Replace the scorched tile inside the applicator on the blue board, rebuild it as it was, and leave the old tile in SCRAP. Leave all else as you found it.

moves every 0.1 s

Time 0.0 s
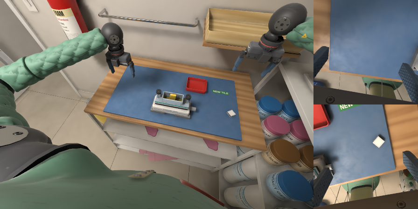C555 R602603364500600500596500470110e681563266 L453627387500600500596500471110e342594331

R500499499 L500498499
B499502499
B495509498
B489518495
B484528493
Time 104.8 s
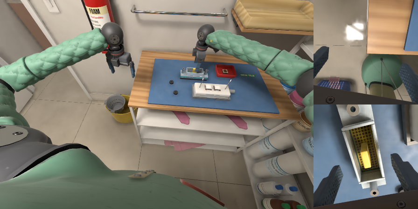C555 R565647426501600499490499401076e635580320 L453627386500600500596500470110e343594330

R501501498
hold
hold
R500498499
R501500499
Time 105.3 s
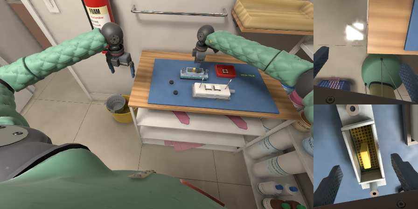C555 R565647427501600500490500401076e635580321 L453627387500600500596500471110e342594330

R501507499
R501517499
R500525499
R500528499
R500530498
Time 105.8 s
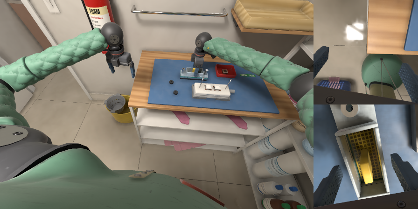C555 R565658427501600500490500401076e633585321 L453627387500600500596500471110e342594330

R500529498
R501524499
R501520499
R501512498
hold
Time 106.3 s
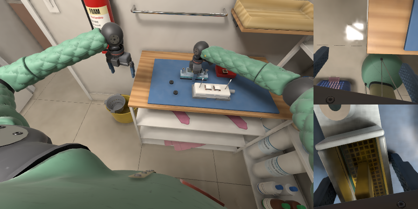C555 R565669426501600500490500401076e631590320 L453627387500600500596500471110e342594330

R501499499
R501498499500500500471
hold
hold
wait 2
R500493498
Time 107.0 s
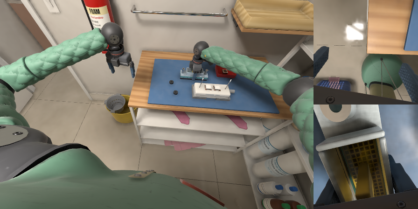C555 R565669427501600500490500401058e631590320 L453627387500600500596500471110e342594330

R501487497
R505479492
R508474485
R511466479
R513461477
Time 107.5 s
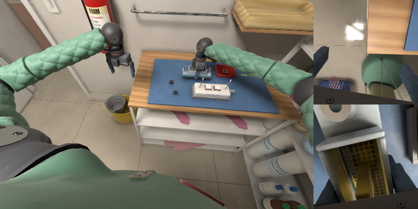C555 R567660421501600500490500401058e638586316 L453627386500600500596500470110e342593330

R514458478
R513458478
R512459478
R514459477
R516461474
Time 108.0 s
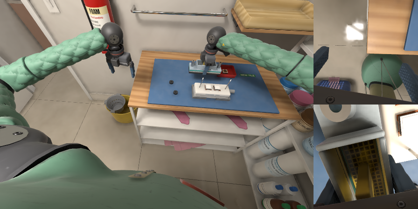C555 R574640410501600500490500401058e650577309 L453627387500600500596500471110e342593330

R518467470
R520475466
R521484463
R520493463e521498475
R517499468e517498479
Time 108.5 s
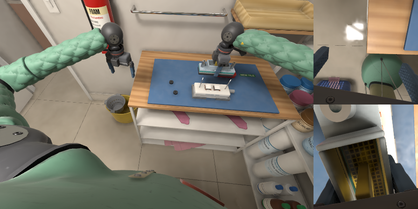C555 R583630394501600500490500401058e663572295 L453627387500600500596500471110e342593330

R511504478
R505506489
R502504495500500500500
hold
hold
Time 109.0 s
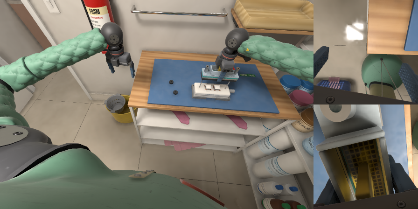C555 R586633388501600500490500401058e666573290 L453627387500600500596500471110e342593330

hold
hold
hold
hold
R500501499
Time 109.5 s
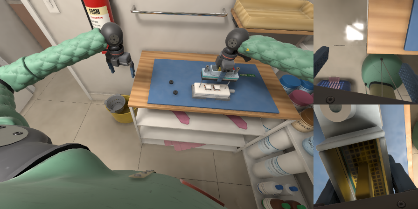C555 R586633388500600500490500401058e667572290 L453627387500600500596500471110e342593330

R500505499
R500508499
R501507499
R501503498
R501500498
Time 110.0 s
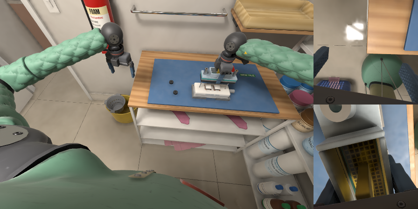C555 R586637388500600500490500401058e666574290 L453627387500600500596500471110e342593330

hold
hold
R500502499
R500507499
R501511499
R501510499
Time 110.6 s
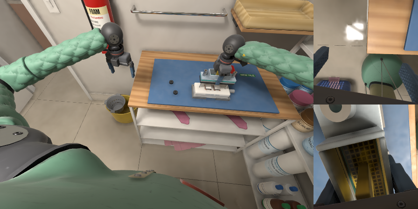C555 R586641389501600500490500400058e666576290 L453627387500600500596500471110e342593330

R501510498
R500510498
R501513499
R501515499
R501518499
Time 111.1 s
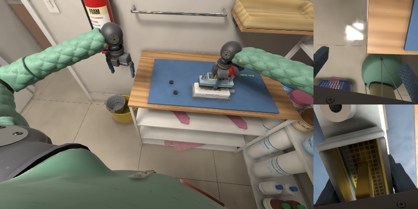C555 R586648389501600500490500401058e665580290 L453627387500600500596500471110e342593330

R500518498
R500514498
R501510498
R501504499
hold
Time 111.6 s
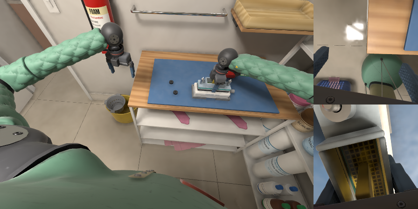C555 R586656388500600500490500401058e664583290 L453627387500600500596500471110e342593330

hold
R500499499500500501515
hold
hold
hold
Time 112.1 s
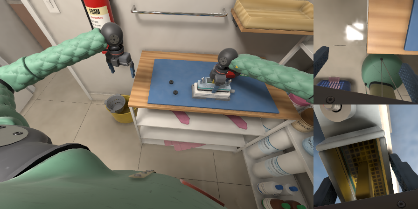C555 R586656389500600500490500401073e664583290 L453627387500600500596500471110e342594331

R501493499
R501481499
R501471499
R500467498
R499469498500499500500
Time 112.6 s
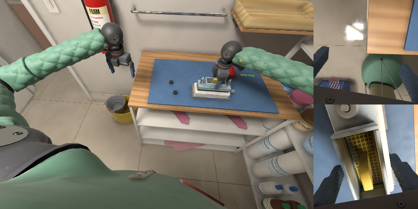C555 R586645389500600500490500400073e665579290 L453627387500600500596500471110e342593330

R498474499
R491482500500495500500
R478486501500489500500
R464489502500482500473
R452489502500476500500e475496532
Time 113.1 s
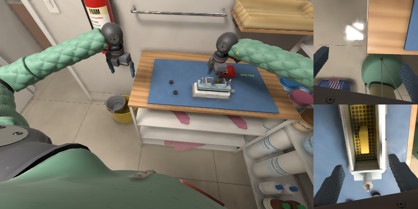C555 R575637390500600500509500400058e662576296 L453627387500600500596500471110e342594331

R445492502500473500500
R442497503500472500500
R445508506500472500500
R452519513501472501500
R457527519501472501500
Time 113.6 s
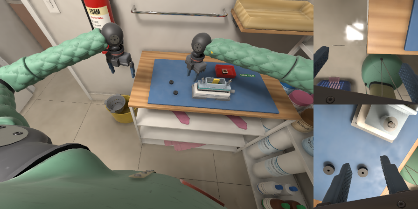C555 R548642394500600500556500417046e647577312 L453627387500600500596500471110e343594330

R460531524500472500500
R462530527500472500500
R461529530500472500500
R465524527501475501500
R470518522501479501500
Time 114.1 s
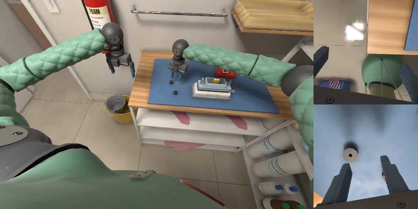C555 R529657408500600499587500451046e626582326 L453627387500600500596500471110e343594330

R480514515501485500500
R490513508501492500500
R498509502
R501504499
hold
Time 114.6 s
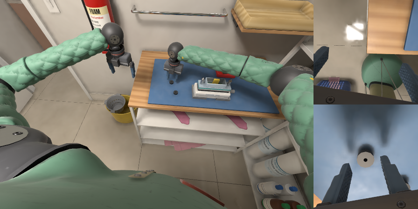C555 R525662412500600500592500461046e619585329 L454627387500600500596500470110e343594330

hold
hold
R500498499
R500499499
R500505499
R501513499
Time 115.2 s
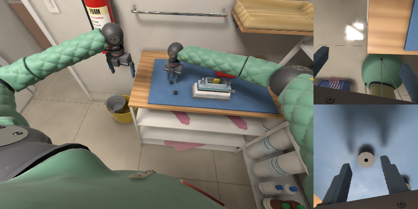C555 R525663412500600500592500461046e619585329 L453627387500600500596500471110e343594330

R501516498
R500514498
R500508499
R501503499500500500475
R501500499
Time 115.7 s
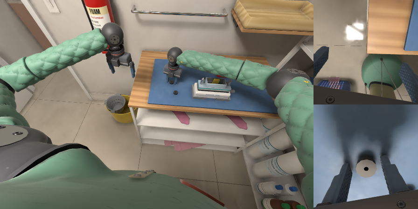C555 R525669412500600500592500461046e618588329 L453627387500600500596500471110e343594330

hold
hold
hold
hold
R501496499
R502487498500497500490
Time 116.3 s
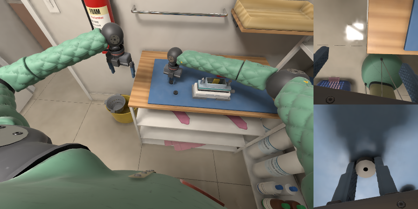C555 R525669412500600500592500461028e618588329 L453627387500600500596500471110e343594330

R504476497500494500500
R512465493500487500500
R521459488500481500500
R530458484500478500500
R533460482500478500500
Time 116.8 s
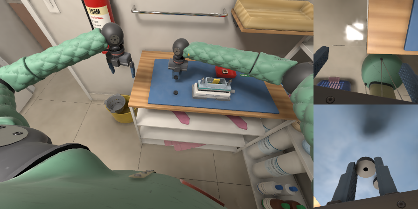C555 R532653408500600500599500484028e628578326 L454627386500600500596500471110e343594330

R536463481500477500500
R538465480499477500500
R538467480499477500500
R538469480499478500500
R539469480500477500500
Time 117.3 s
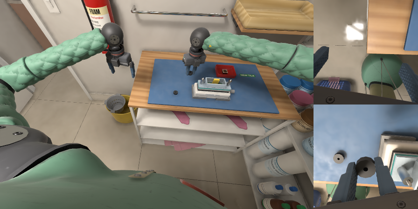C555 R551636398500600500597500525028e646567315 L453627387500600500596500471110e342594330

R538471480500478500500
R534474482500481500500
R528480485499485500500
R517490490499490500500
R508499495
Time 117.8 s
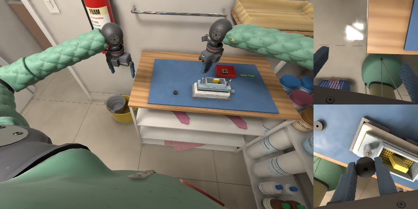C555 R566625391500600500585500552028e658560304 L453627387500600500596500471110e342594331

hold
R501500499500500500500
hold
hold
hold
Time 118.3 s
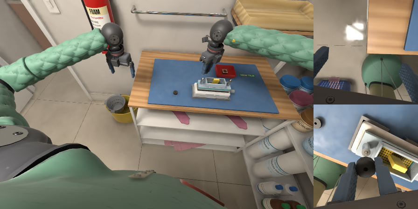C555 R567626390500600500584500554028e658561303 L453627387500600500596500471110e342594330

R501506499
R501515499501500500500
R501520498
R501518498
R501515498
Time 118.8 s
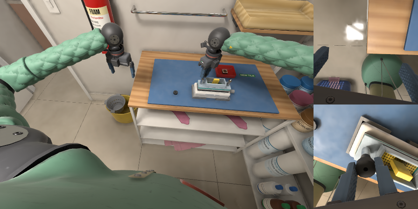C555 R567634390500600500584500554028e658564303 L453627387500600500596500471110e342594330

R500511499
R500508499
R500506499
hold
R501500499
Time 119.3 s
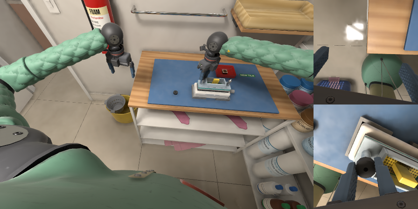C555 R567638391500600500584500554027e658566304 L453627387500600500596500471110e342594330

hold
hold
R501500499500522500500
R501500499500544500500
R501500499500556500500
R501500499500557500500e496508503
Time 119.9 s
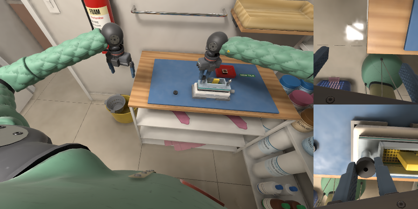C555 R567638391500600500600500508027e658569303 L453627387500600500596500471110e342594331

R501500499500559500500
R501500499500558500500
R501500499500558500500
R501500499500559500500
R501500499501558500500
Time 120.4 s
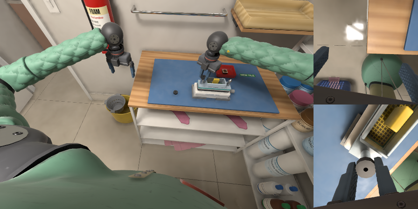C555 R567637391500600500567500426027e657572303 L453626387500600500596500471110e342594331

R500500499501558500500
R501500499500559500500
R500500499500558500500e496511501
R501500499500558500500
R501500499500558500500
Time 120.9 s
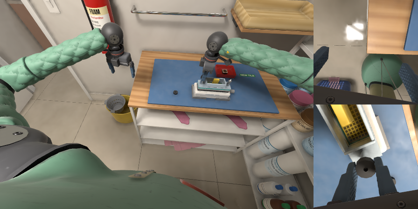C555 R567638391500600500462500408027e657577302 L453627387500600500596500471110e342594331

R501500499500558500500
R501500499500558500500
R501500499500558500500
R501500499500559500500e494513502
R501500499500558500500
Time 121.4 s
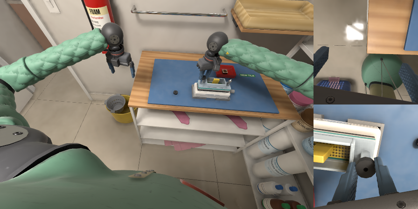C555 R567638391500600500401500484027e656583301 L453627387500600500596500471110e342594331

R501500499500558500500
R501500499500559500500
R501500499500558500500
R501500499500559500500e493513502
R501500499500560500500
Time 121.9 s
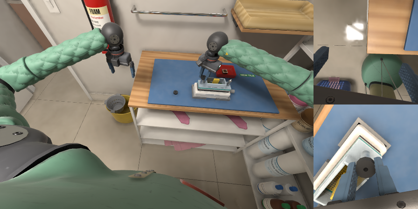C555 R567638391500600500435500576027e655589300 L453627387500600500596500471110e342594331

R501501499500561500500
R501501499500560500500
R501500499500541500500
R501500499500519500500
hold
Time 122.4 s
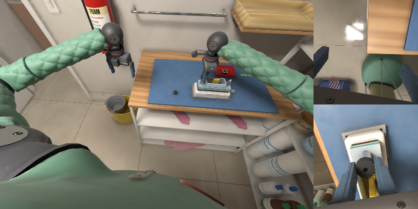C555 R567638391500600500508500600027e653594299 L453627387500600500596500471110e342594331

R501500499500501500500
hold
R501500499500500500513
hold
hold
hold
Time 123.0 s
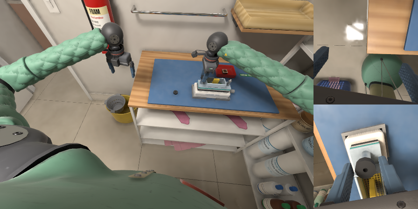C555 R567638391500600500509500600040e653595299 L453627387500600500596500471110e342594331

R501499498501499500500
R500498498501481500500
R500498498500458500500
R501498499500445500500
R501499499500442500500
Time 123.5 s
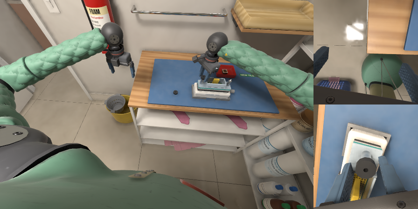C555 R567638391500600500453500588040e654591299 L453627387500600500596500471110e342594331

R501498499500442500500
R500498499500441500500
R500499499500440501500e500486506
R500499498500441501500
R501498498500442500500
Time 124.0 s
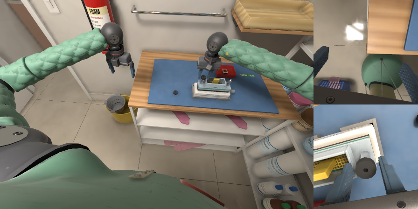C555 R567638390500600500400500505040e656584300 L453627387500600500596500471110e342594330

R501498499501442500500
R500499499500441500500
R500498499500442501500
R500498498500443501500
R501499498501443500500
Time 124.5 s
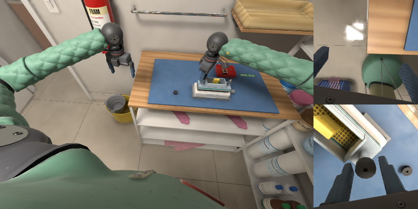C555 R567638390500600500445500417040e657579301 L453627387500600500596500471110e342594330

R501499499501443500500
R501498499500443500500
R501498499500443500500e497491506
R501498498500443500500
R501499499500444500500
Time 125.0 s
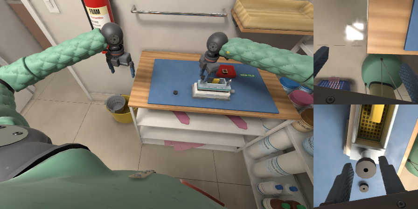C555 R567638390500600500541500409040e657573302 L453627387500600500596500471110e342594330

R500499499500442500500
R500499499500442500500
R501498498500443500500
R501498498500443500500
R501499498500443500500e497493505
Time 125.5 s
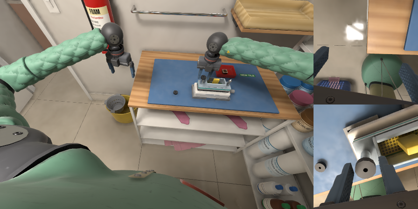C555 R567638390500600500599500487040e658570303 L453627387500600500596500471110e342594330

R500499499500450500500
R500498499500459500500
R500498499500471500500
R501498499500483500481
R501499499500492500500
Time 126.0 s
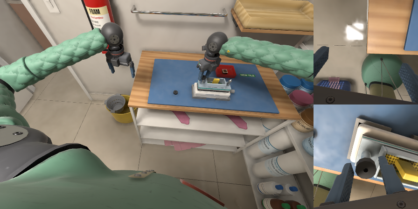C555 R567638391500600500591500542034e658567303 L453627387500600500596500471110e342594330

R501499498
hold
R501499498500502501500
R501499498500519501500
R501499498500540500490
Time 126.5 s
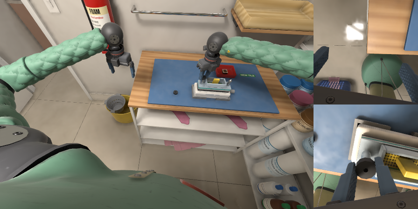C555 R567638390500600500597500526028e658567303 L453627387500600500596500471110e342594330

R501499498500554500500
R501499498500557500500e496507503
R500499498500557500500
R500499498500558500500
R500499498500557500500
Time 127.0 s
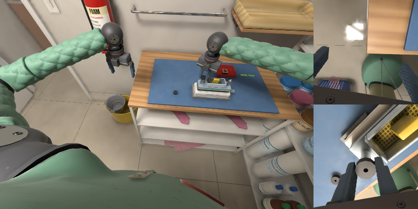C555 R567638390500600500574500433028e658570302 L453627387500600500596500471110e342593330

R500499498500558500500
R500499498500558500500
R500499498500557500500
R500499499500558500500
R500499499500557500500
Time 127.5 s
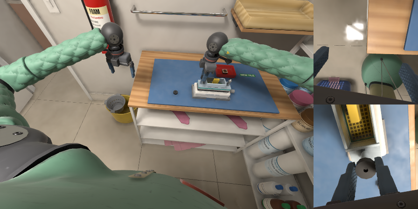C555 R567638390500600501481501402028e657575302 L453626387500600500596500471110e342593330

R500499499500558501500e495511502
R500499499500557501500
R500499499500557501500
R500499499500557501500
R500499499500558501500
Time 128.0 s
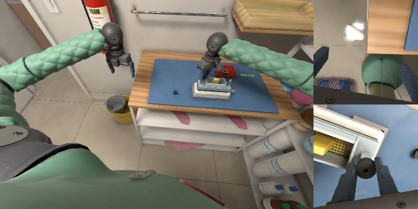C555 R567638390500600500407501463028e657580301 L453627387500600500596500471110e342594331

R500499499500559501500
R500499499500559501500
R500499499500557501500e494512502
R501499499500557501500
R501499499500557501500
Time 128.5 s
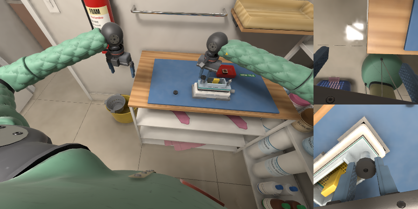C555 R567638390500600500420500561028e656586300 L453627387500600500596500471110e342594331

R501499499500559500500
R501499499500559500500
R501499499500561500500
R501499499500560500500
R501499499500546500500
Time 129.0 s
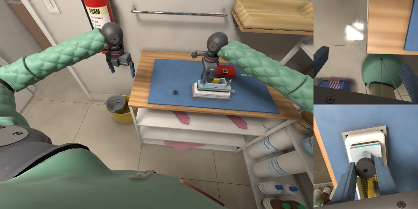C555 R567638390500600500512500599028e654594298 L453626387500600500596500471110e342594331

R501499499500522500500
R501499499500506500500
hold
R501499499500500500512
hold
hold
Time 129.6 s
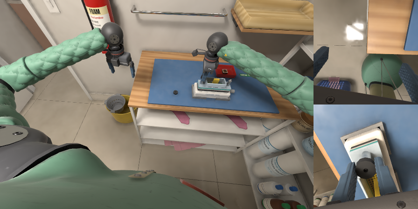C555 R567638391500600500523500597035e653596298 L453627387500600500596500471110e342594331

hold
hold
R500498498500485500500
R500498498500462500500
R501498498500446500500e502484506
